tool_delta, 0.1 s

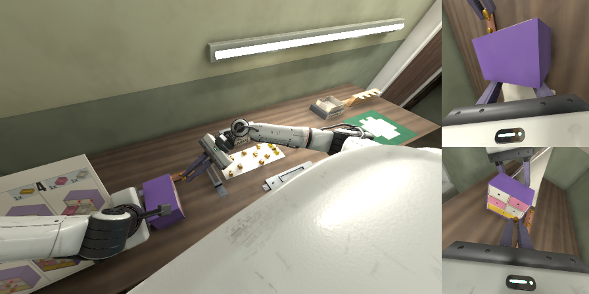R -122 485 268, -74 55 -40, -60 -24 77, 12. L -249 505 173, -22 85 47, 36 52 -77, 70. Base. Camera 553, 0 76 65, 100 0 0

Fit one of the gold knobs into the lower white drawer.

R500488506496502527488 B500500500
